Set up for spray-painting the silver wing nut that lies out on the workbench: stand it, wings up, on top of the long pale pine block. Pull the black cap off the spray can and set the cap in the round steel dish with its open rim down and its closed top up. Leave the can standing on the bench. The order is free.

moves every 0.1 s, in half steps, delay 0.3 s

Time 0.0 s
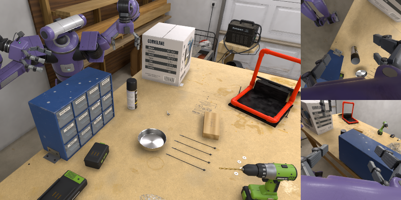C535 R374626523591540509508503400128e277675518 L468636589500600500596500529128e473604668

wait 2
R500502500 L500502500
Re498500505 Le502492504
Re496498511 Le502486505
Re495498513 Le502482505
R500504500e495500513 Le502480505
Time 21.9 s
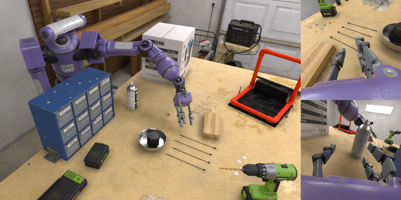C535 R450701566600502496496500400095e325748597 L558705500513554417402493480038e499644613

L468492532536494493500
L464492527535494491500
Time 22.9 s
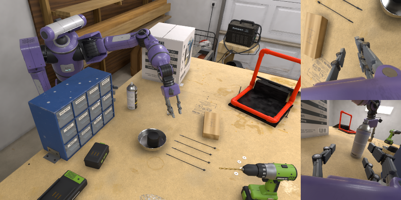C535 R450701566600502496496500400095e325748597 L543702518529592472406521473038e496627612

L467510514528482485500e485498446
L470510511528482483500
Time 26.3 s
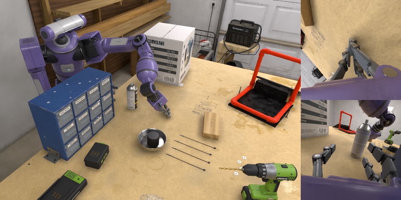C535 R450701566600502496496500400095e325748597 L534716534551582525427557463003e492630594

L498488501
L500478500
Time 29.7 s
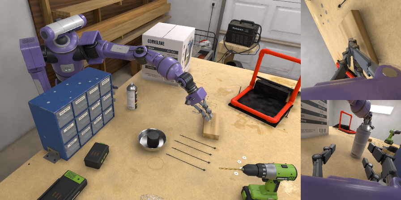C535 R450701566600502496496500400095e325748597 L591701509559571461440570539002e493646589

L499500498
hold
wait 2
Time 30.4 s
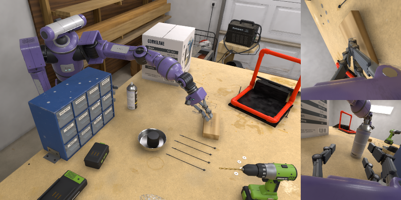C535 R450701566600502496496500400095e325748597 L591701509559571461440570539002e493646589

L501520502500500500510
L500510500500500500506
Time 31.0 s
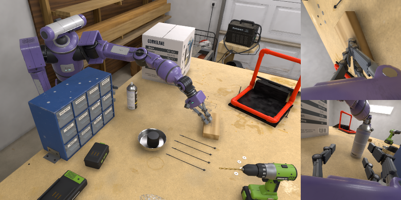C535 R450701566600502496496500400096e325748597 L591706509559571461441571538002e493649588

hold
hold
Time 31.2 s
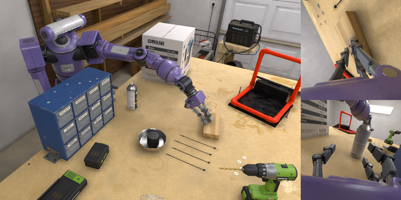C535 R450701566600502496496500400095e325748597 L591706509559571461441571538016e493649588

L490490507
L480478513
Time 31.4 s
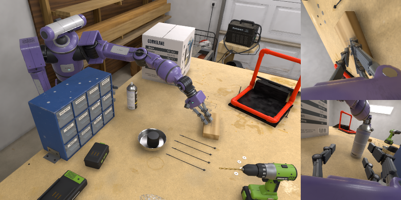C535 R450701566600502496496500400095e325748597 L591706509559571461441571539011e493649588

L475464518
L473456518
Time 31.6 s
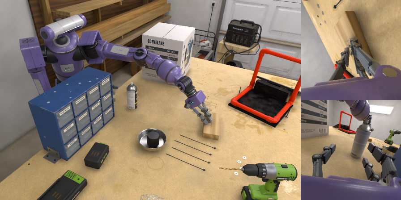C535 R450701566600502496496500400095e325748597 L591706509559571461441571539012e493649588

L469440520
L468426521500502500540
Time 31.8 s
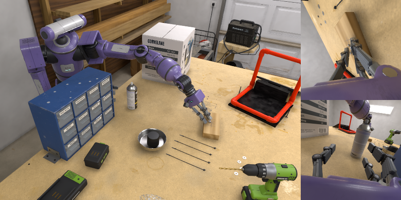C535 R450701566600502496496500400096e325748597 L589704510559571461441571539012e494644593

L468422521500502500540e504456553
L473434518501500502540e500466539
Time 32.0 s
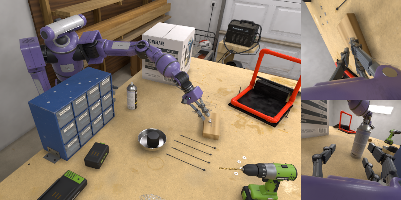C535 R450701566600502496496500400095e325748597 L586699512559571461441571539012e495639598

L485462511501500502540
L497490503501500502540
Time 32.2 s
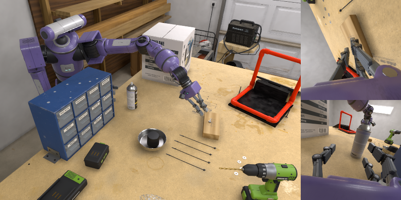C535 R450701566600502496496500400096e325748597 L582689515559570461441571539012e496632608

L501500497500500500540
L499500498500500500540
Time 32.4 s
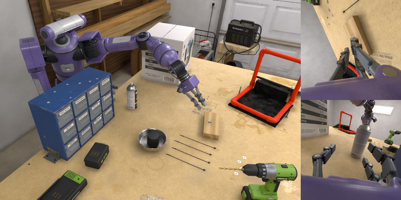C535 R450701566600502496496500400095e325747597 L579683517559571461441571539013e496630611

L497498499500500500538
hold
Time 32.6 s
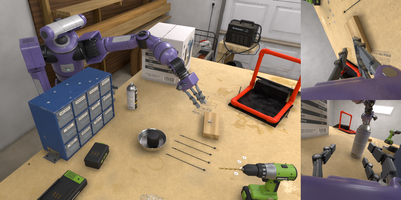C535 R450701566600502496496500400095e325748597 L579683517559571461441570539033e496630611

hold
hold
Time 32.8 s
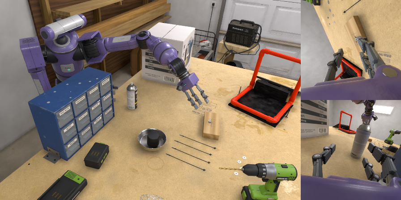C535 R450701566600502496496500400096e325748597 L579683517559571461441570539052e496630611

hold
hold
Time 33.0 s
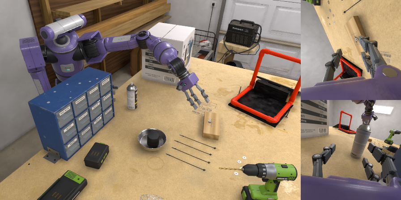C535 R450701566600502496496500400095e325748597 L578682517559571461441570539069e496630611

hold
hold
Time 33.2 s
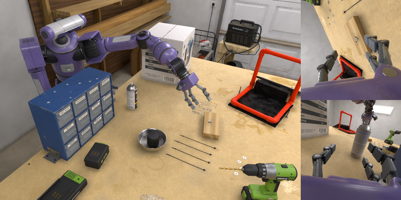C535 R450701566600502496496500400095e325748597 L579682517559571461441570539090e496630611

hold
hold
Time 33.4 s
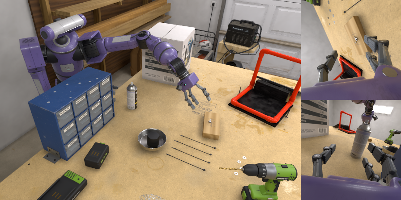C535 R450701566600502496496500400095e325748597 L579682517559571461441570539090e496630611

hold
hold
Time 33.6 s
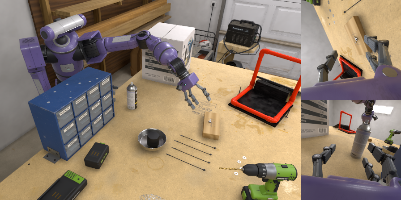C535 R450701566600502496496500400095e325748597 L579682517559571461441570539090e496630611

hold
hold
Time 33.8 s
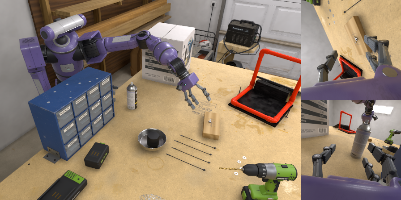C535 R450701566600502496496500400095e325748597 L579682517559571461441570539090e496630611

hold
hold
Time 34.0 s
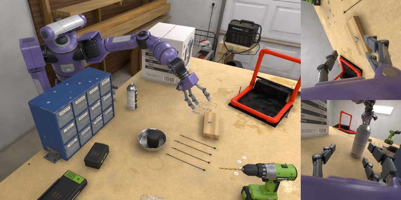C535 R450701566600502496496500400095e325748597 L579682517559571461441570539090e496630611

done
